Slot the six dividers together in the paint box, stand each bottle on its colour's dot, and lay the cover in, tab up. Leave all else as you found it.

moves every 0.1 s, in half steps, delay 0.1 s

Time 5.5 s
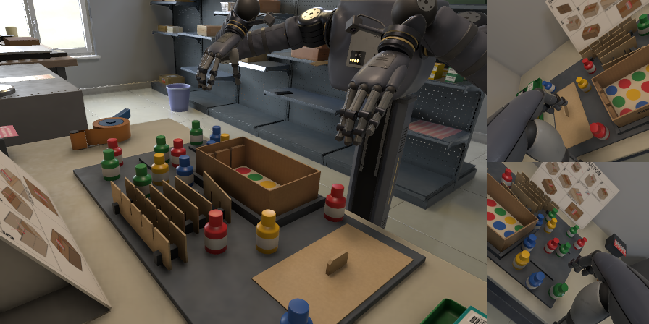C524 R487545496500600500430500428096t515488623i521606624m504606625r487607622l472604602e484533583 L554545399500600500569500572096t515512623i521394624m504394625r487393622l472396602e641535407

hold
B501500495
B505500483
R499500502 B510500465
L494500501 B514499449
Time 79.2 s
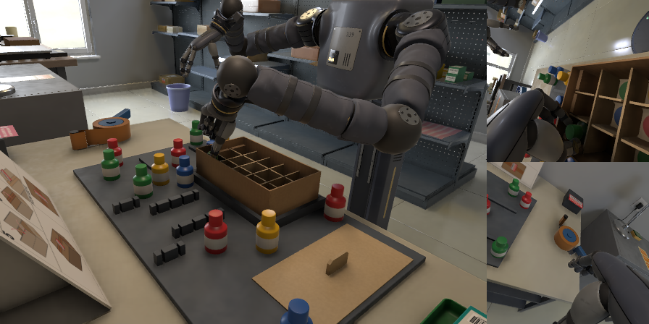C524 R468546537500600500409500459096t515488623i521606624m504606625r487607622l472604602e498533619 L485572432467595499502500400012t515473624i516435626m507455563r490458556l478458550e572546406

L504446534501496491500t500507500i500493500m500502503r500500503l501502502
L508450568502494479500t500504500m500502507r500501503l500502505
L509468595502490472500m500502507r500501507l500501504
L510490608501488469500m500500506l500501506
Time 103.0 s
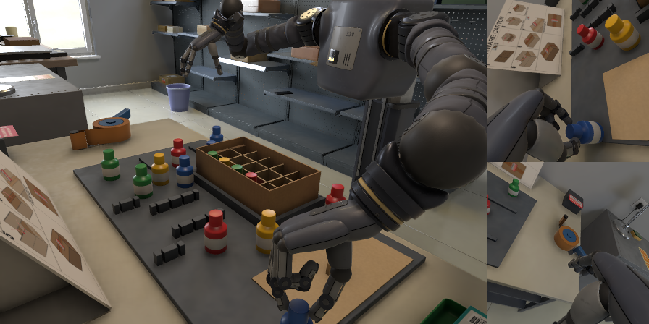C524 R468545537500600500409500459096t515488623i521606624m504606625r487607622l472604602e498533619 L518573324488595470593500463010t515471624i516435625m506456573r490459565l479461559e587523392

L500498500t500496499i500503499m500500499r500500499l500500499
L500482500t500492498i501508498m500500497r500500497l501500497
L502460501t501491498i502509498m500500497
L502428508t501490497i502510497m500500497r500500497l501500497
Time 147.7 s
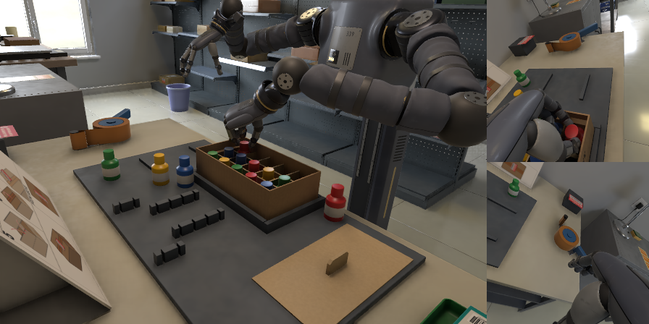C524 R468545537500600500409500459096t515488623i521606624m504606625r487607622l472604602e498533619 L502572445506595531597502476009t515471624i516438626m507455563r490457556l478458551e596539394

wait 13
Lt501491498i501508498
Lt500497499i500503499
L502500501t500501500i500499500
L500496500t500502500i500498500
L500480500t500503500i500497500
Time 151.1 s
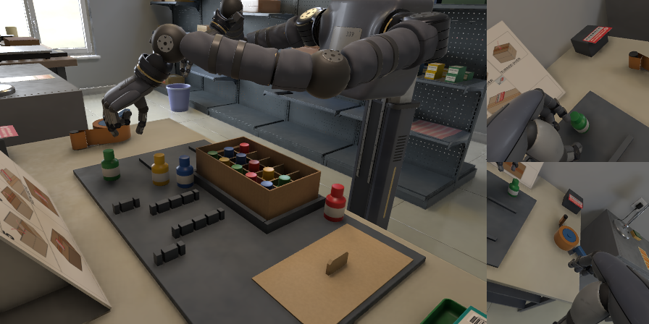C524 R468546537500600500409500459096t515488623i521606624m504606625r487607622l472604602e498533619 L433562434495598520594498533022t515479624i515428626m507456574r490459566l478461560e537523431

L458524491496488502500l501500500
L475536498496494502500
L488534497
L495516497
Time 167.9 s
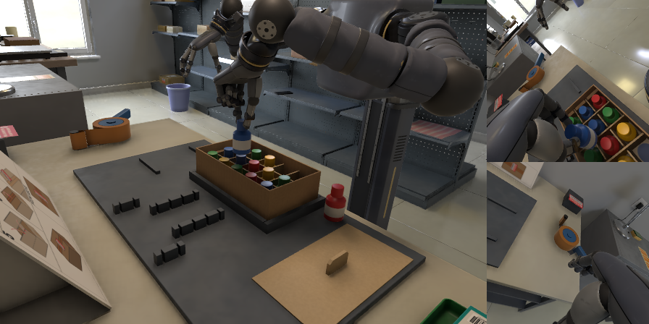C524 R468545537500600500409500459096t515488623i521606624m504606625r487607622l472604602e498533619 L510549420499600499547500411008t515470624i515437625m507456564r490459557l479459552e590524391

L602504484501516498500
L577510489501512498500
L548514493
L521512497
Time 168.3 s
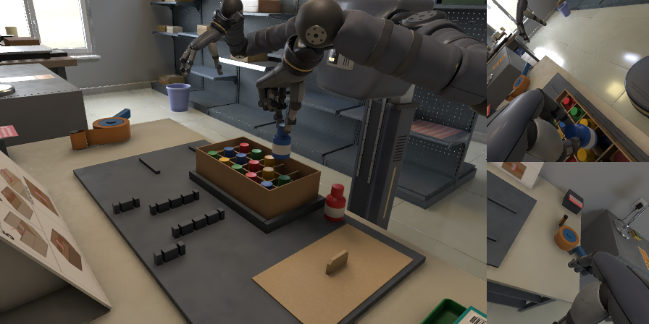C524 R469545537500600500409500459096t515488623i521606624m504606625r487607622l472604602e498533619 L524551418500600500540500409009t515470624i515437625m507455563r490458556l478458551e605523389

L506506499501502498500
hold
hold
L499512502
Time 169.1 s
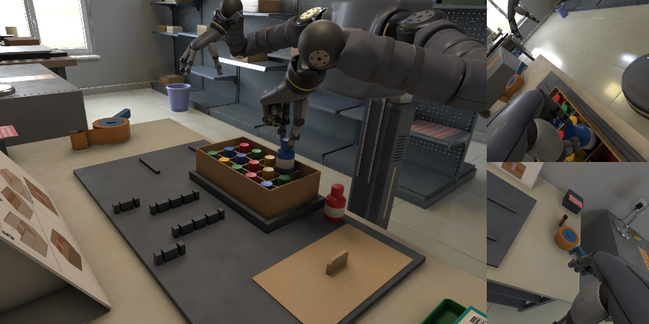C524 R468545537500600500409500459096t515488623i521606624m504606625r487607622l472604602e498533619 L524562418501600500540500408009t515470624i515437625m507455563r490458556l478458551e607527390

L500562500
L500544500
L500524500
L500510500
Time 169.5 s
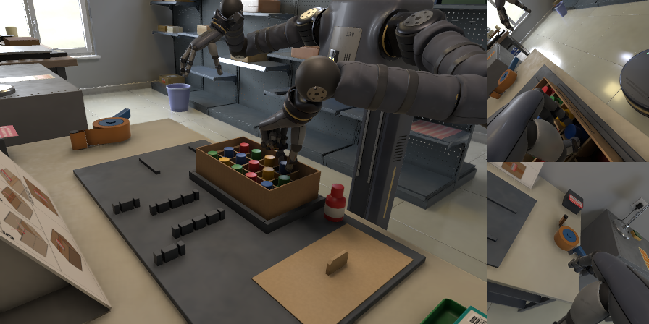C524 R468545537500600500409500459096t515488623i521606624m504606625r487607622l472604602e498533619 L524572418500600500540500408009t515470624i515437625m507455563r490458556l478458551e608529390

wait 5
Lt501490497i502510497r500499500
L500500500t500496499i501504499
Lt500501500i500499500r500501500
L500496500t500502500i499498500r500501500e504492498
L503480499t500503500i499497500
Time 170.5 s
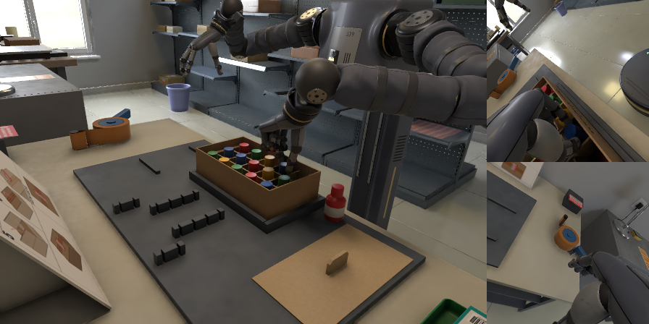C524 R468546537500600500409500459096t515488623i521606624m504606625r487607622l472604602e498533619 L524572418500600500540500408011t515472624i515436625m507455563r490458556l478458551e608529390

L507462493501500498500t500504500i500496500
L525450473504500491500t500506500i500493500m500500502r500501502l500501501
L545450451508500481500m500502507r500501506l500502505
L560466435511500476500m500502508l500501504
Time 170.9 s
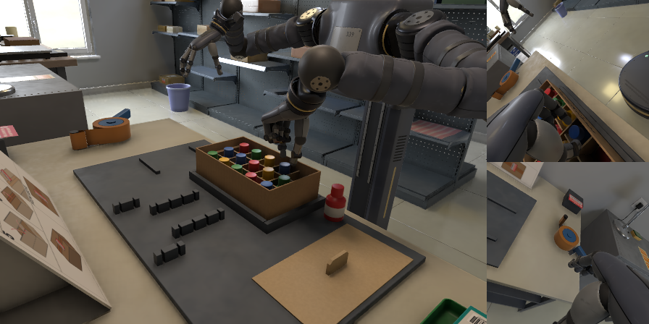C524 R468545537500600500409500459096t515488623i521606624m504606625r487607622l472604602e498533619 L528564415505600502540500408019t515477624i515430625m507455564r490459558l478459552e610525389

L569490426512500472500m500501507l500501503
L568512427513500470500m500500504r500500502l500500502
L562526436511500473500r500500502
L540536457507500483500m500499502l501500502
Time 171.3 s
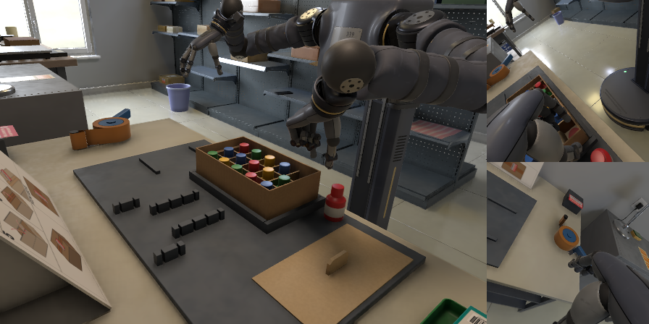C524 R468545537500600500409500459096t515488623i521606624m504606625r487607622l472604602e498533619 L544563398526596512540501408021t515478624i515428626m507457573r490459563l478460556e613524389

L518538481503500492500r500500502
L505526496l500500502
Lr500500502l500500502
L500500500498500499500
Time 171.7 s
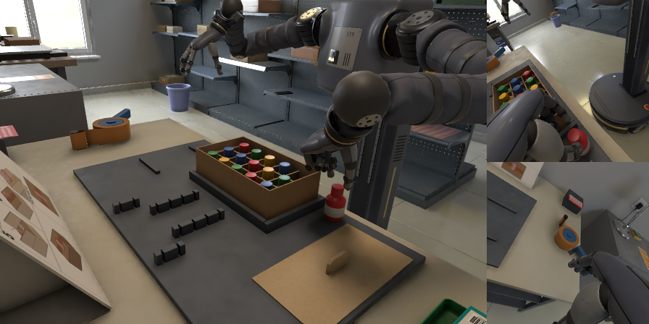C524 R468546537500600500409500459096t515488623i521606624m504606625r487607622l472604602e498533619 L547569396529595513540501408022t515479624i515428626m507456574r490459565l478460558e613525389

hold
L500502500t500496500i500505500
L500510500t500489500i500511500
L500516500t500496500i500505499m499500499r500500499
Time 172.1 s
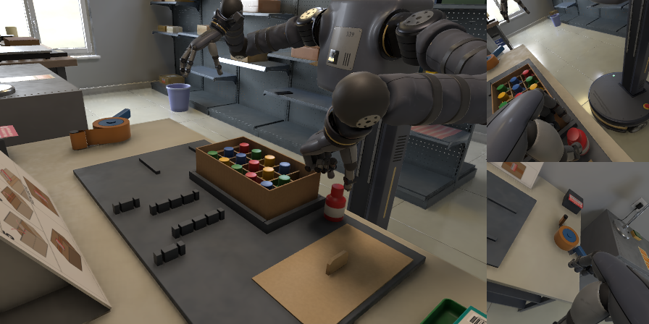C524 R468545537500600500409500459096t515488623i521606624m504606625r487607622l472604602e498533619 L547569396530595513540500408018t515476624i515430626m507456574r490459566l479460559e613526389

L500520500i500503500m499500500r500501500
L500518500t500497500i500503500
L500512500t500497500
Lt500496500i500501500
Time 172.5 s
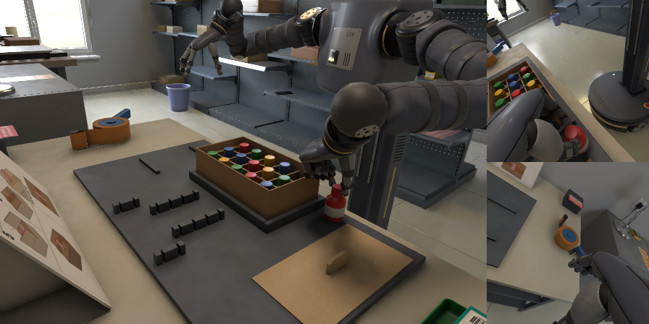C524 R468545537500600500409500459096t515488623i521606624m504606625r487607622l472604602e498533619 L547573396530595513540500408010t515472624i515436626m506456574r490460566l479460559e613527390

Li501505499
L500498500t500493498i501509497m500500497r500499498l500500498
L500484500t501489497i502512496r500500497e499488497
L502462501m500500497r500500497l501500497
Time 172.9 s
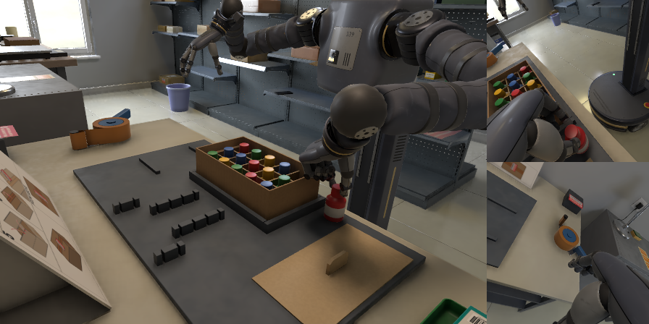C524 R468546537500600500409500459096t515488623i521606624m504606625r487607622l472604602e498533619 L547571396530595513540500408009t515471624i516438625m506456572r490460564l478460558e613526389

L502430501t501488497i502511497m500500497r500500497
L497408505500502500500m500500497r500500497l501499498
L479408517500510500500m500500497r500500497l500500498
L457426536500520500500
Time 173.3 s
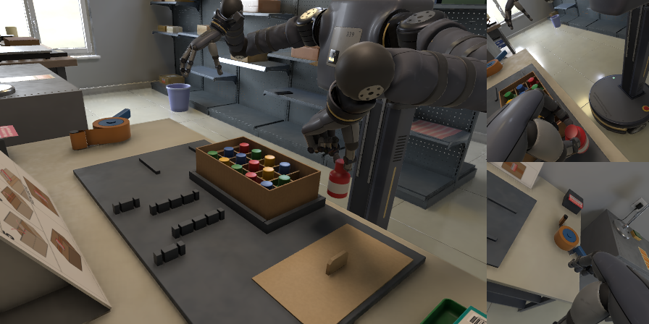C524 R469545537500600500409500459096t515488623i521606624m504606625r487607622l472604602e498533619 L544553398530595511536500407009t515471624i516438625m506456568r491460560l479460555e610522389

L437458552501528498500m500500497r500500497l500500498e416500504
L430486559501532498500e411492508
L445506547500526500500m500500497l500499498e431496509
L468516529500516500500m500500497r499499498l500499498e460496507
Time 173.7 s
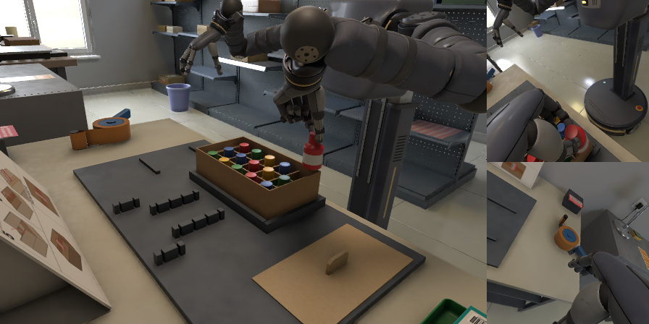C524 R468546537500600500409500459096t515488623i521606624m504606625r487607622l472604602e498533619 L532550408532595505516500401009t515471624i516438625m506456565r491460558l479459552e593521390

L488514511
hold
L500500500m500499499r500498499l500499499
hold
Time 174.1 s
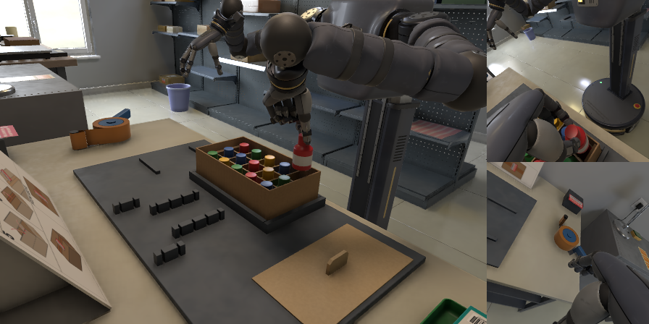C524 R468545537500600500409500459096t515488623i521606624m504606625r487607622l472604602e498533619 L531552409532594505515500401009t515471624i516438625m506455563r490458556l478458551e591521391

L502502501
L502512501499500502500
L502526501496500502500
L500550500
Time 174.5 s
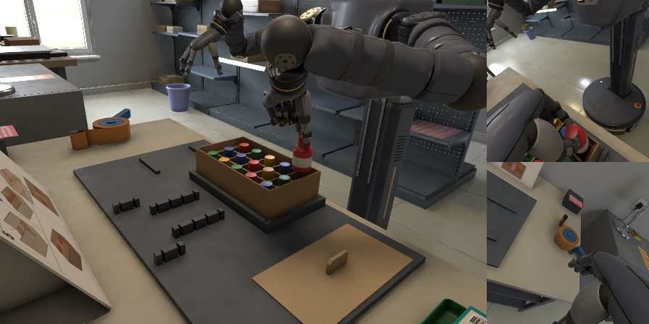C524 R468545537500600500409500459096t515488623i521606624m504606625r487607622l472604602e498533619 L531554409532595504515499401009t515471624i516438625m506455562r490458556l478458551e592522390

L500568500
L500572500
L500564500
L500544500
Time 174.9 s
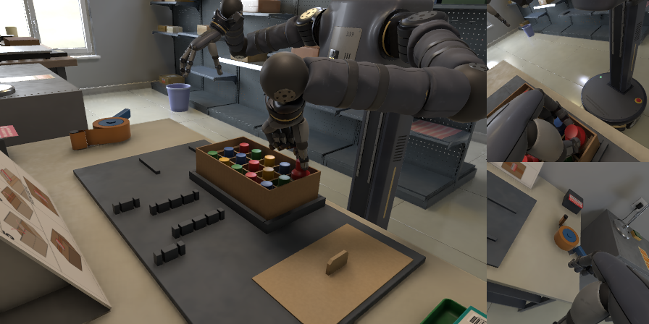C524 R468545537500600500409500459096t515488623i521606624m504606625r487607622l472604602e498533619 L531570409532595503515498401009t515471624i516438625m506455562r490458556l478458551e593527391

L500524500
L500510500t502488497
hold
hold
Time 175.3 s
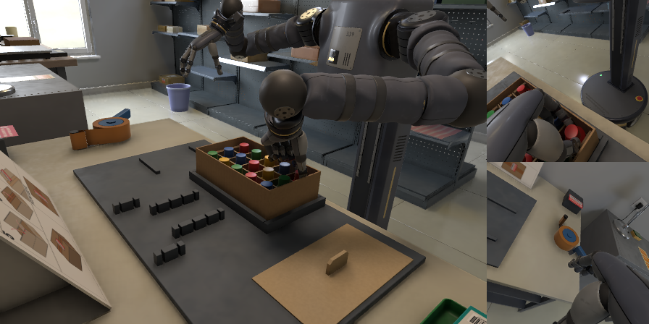C524 R468545537500600500409500459096t515488623i521606624m504606625r487607622l472604602e498533619 L531572409531595503515498401009t516471624i516438625m506455562r490458556l478458551e593528391

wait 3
Lt501493498i501506498
L500500500t500499500i500501500
L500498500t500501500i500499500
L500494500t500503500i500498500
L500478500t500503500i500497500
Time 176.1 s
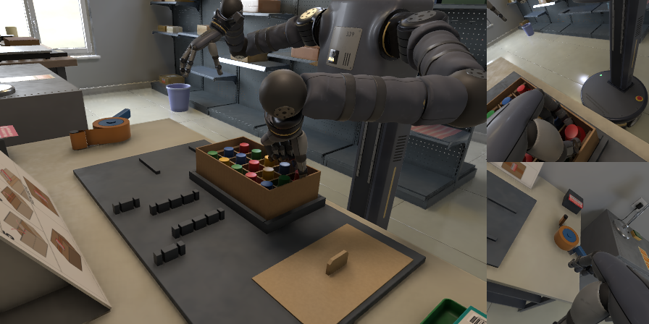C524 R468546537500600500409500459096t515488623i521606624m504606625r487607622l472604602e498533619 L531572409532595503515498401012t516472625i516436626m506455562r490458556l478458551e593528391

L502460497499496502500t500506500i500493500m500500502r500501502l500501501
L503460485496482502500t500513500i500486500m500501505r500503503
L506472473494468501500t499514500i499484500m500500506r500501505l501502505e535478490
L507486464494462501500m500500506r500501504l501501503
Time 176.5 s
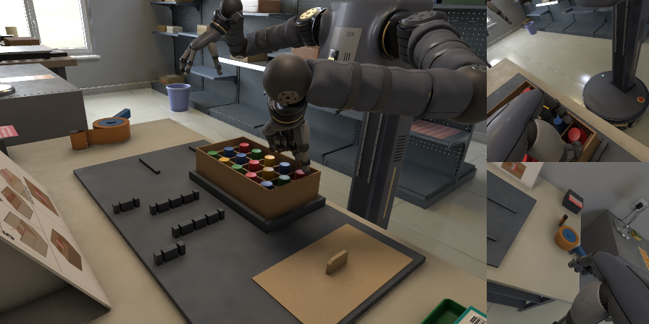C524 R468546537500600500409500459096t515488623i521606624m504606625r487607622l472604602e498533619 L531564406530595505527496404031t515485625i516422626m506455567r490460559l478459553e597525390

L507496464493460503500t500505500m500500505l501501506
L506500466492460504500m500501504r500500502
L508500467492460504500m500501503r500500502l500501504
L508500467493460503500m500501502r500500502
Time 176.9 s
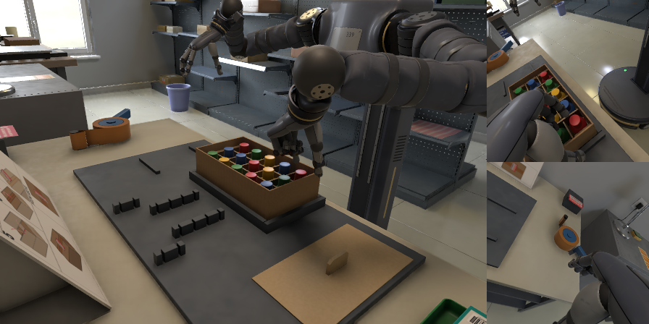C524 R468545537500600500409500459096t515488623i521606624m504606625r487607622l472604602e498533619 L532564399526596508554492416038t515490625i515417626m506456573r490460563l479461559e606523389

L506500466495460504500r500500502
L506500466495462504500r500500502
L508500467493462503500r500500502
L508500467493460503500
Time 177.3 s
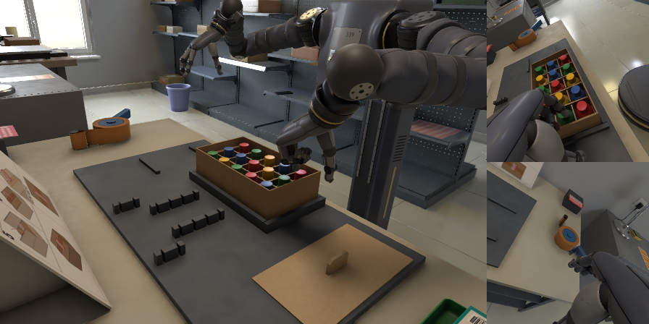C524 R468545537500600500409500459096t515488623i521606624m504606625r487607622l472604602e498533619 L534564392521597511576491435038t515490625i515417626m506457574r490460565l478461560e615520389

L508500467492460504500
L507498468492462504500
L506498466493462503500
L506500466493460503500
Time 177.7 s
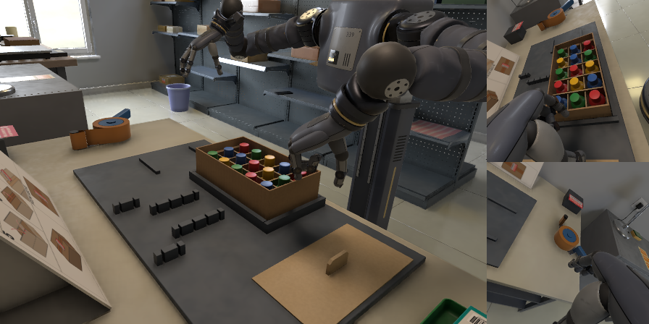C524 R468545537500600500409500459096t515488623i521606624m504606625r487607622l472604602e498533619 L535564385516598511591490460038t515490625i515417626m506457574r490460566l478461560e623518390

L506500466493460503500
L507500468493460503500
L507500468493460503500
L507500468492462504500
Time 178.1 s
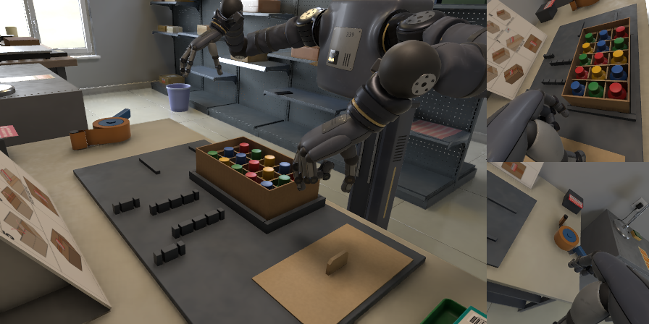C524 R468545537500600500409500459096t515488623i521606624m504606625r487607622l472604602e498533619 L536564378511599511599490486038t515490625i515417626m506457574r490460566l478461560e630515391

L508500467493462503500
L508500467493460503500
L507502468493460503500
L507504468492462502500
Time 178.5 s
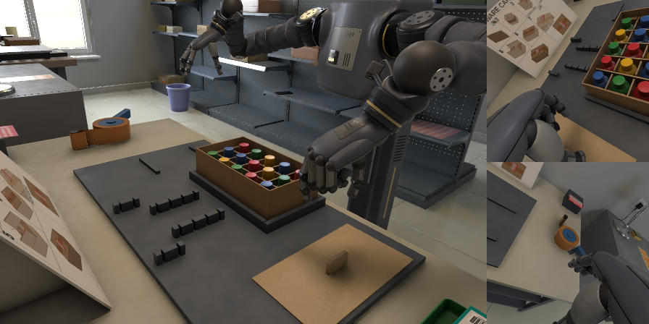C524 R468545537500600500409500459096t515488623i521606624m504606625r487607622l472604602e498533619 L537564370505600508598493519038t515490625i515417626m506457574r490460566l478461560e635512392

L507508468492462502500
L505514467493460503500
L505520467492460504500
L507534468492460504500
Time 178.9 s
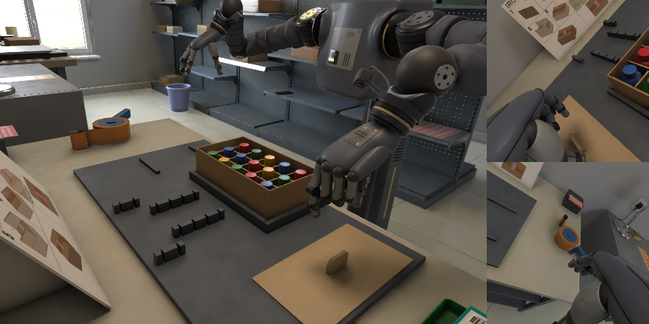C524 R468545537500600500409500459096t515488623i521606624m504606625r487607622l472604602e498533619 L538567363502600503588497547038t515490625i515417626m506457574r490460566l478461560e636512393

L506548470493464503500
L504554479496474502500
L502550489497486501500
L499532497
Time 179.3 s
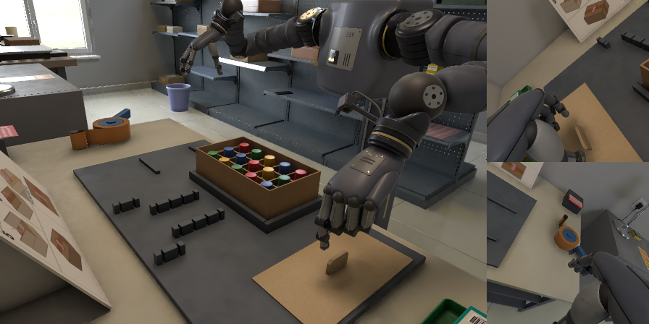C524 R468545537500600500409500459096t515488623i521606624m504606625r487607622l472604602e498533619 L539576358500600500578500562038t515490625i515417626m506457574r490460566l478461560e635513392

hold
hold
hold
hold
L500480500t500496500i500504500
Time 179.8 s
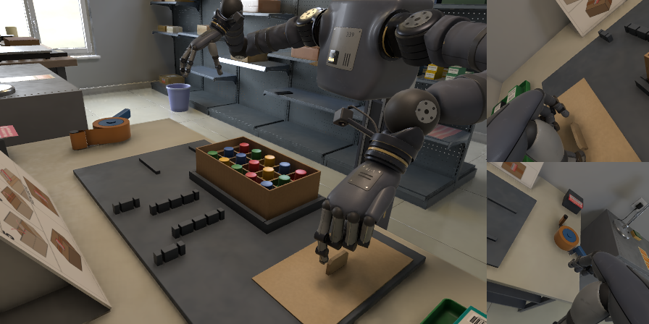C524 R468545537500600500409500459096t515488623i521606624m504606625r487607622l472604602e498533619 L539579358500600500578500563038t515490625i515417626m506457574r490460566l478461560e635514392

L498460506t500489500i500512500
L489438527t500489500
L481432550t500497499i500503499
L468446573500502500500t500492499i501508499m500500498r500499498l500499498
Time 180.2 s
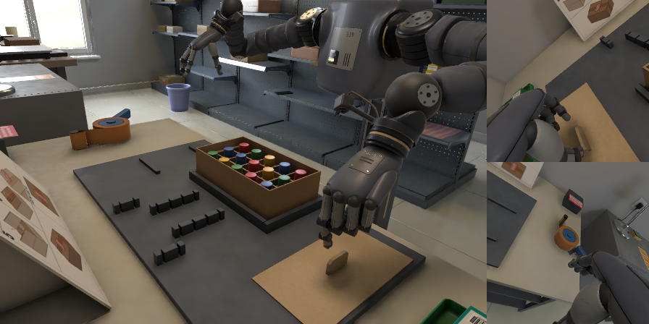C524 R468545537500600500409500459096t515488623i521606624m504606625r487607622l472604602e498533619 L538569362500600500578500563023t515480625i515428626m506457574r490460566l478461560e636512392

L463472588t500501500i500501500m500500501r500499500l501500500
L460490596500502500500t500497500i500504500m500499500l501500500e469512489
L459498598500502500500t499500500i499498500m500500501r500500501l500500501e457512488
L458500599500504500500t500499500e450518488
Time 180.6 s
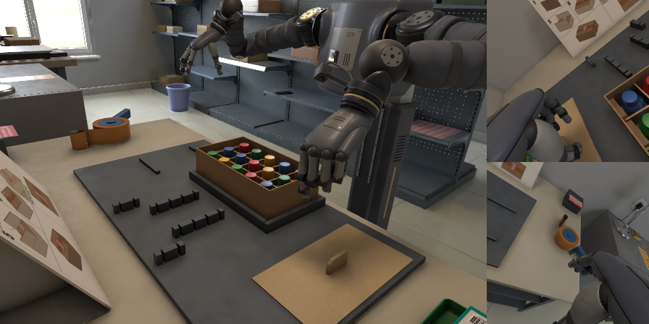C524 R468545537500600500409500459096t515488623i521606624m504606625r487607622l472604602e498533619 L530564380500600499578501562019t515478624i515431625m506456574r490459566l479461559e629515391

L458502599m500500501
L458508595502502501500
L462518585
L477530557500502500500
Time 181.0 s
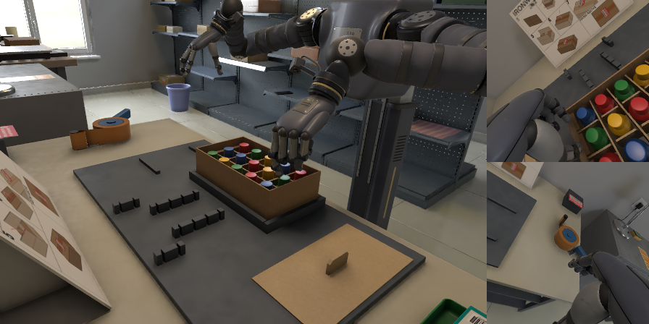C524 R468546537500600500409500459096t515488623i521606624m504606625r487607622l472604602e498533619 L520566403499600500579501561020t515477624i515429625m506456574r490459566l478461560e616521389

L491536528
L499530509
L501522503
L498514499
